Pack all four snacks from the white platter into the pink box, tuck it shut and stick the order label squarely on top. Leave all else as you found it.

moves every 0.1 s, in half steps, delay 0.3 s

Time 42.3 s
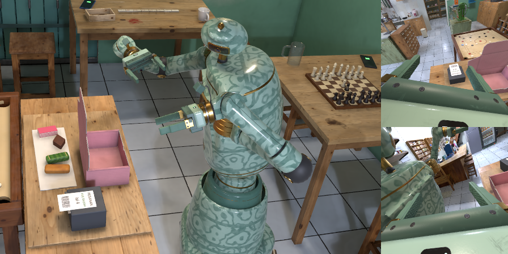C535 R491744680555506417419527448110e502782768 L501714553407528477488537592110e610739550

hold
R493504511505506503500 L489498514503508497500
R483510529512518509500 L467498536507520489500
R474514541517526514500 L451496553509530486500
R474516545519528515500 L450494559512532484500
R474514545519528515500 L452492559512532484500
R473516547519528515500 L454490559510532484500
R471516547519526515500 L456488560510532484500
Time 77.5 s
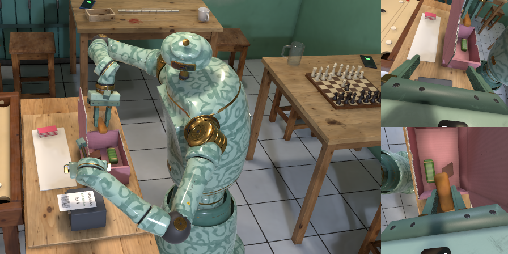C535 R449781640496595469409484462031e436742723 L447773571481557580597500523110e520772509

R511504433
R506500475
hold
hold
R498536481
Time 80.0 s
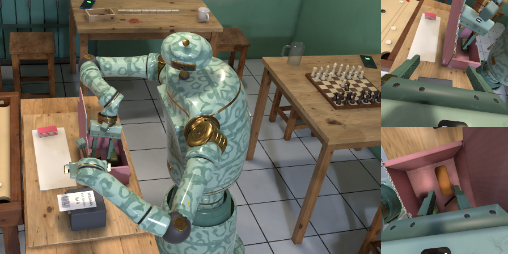C535 R453793612490595470403484483044e431749695 L447773571481557580597500523110e521772509

R495432585503532495500
R483434586503532495500
R468438581503532495500
R451442575503532495500
R434446567503532495500
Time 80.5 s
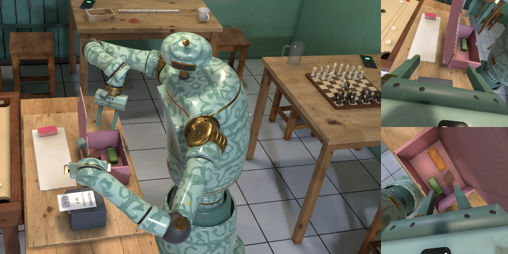C535 R454775630487595473401489508044e432737710 L447773571481557580597500523110e521772509

R421454558503532495500
R411464550503532495500
R404474544503532495500
R399488539501532496500
R398508533501532496500
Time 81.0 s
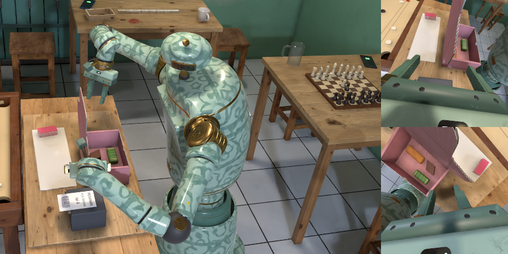C535 R442760649485597479407493535044e440730729 L447773571481557580597500523110e521772509

R404534526503532497500
R415558516503532497500
R431578507503532497500
R447592499501532496500e484554480
R456600494501532496500
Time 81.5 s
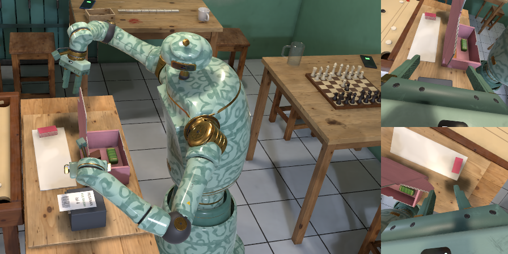C535 R415759660485598485422498562044e442730733 L447773571481557580597500523110e521772509

R463602492501532496500
R469604491503532497500
R473604492502532498500
R480584496500524498500
R492544500500512500500
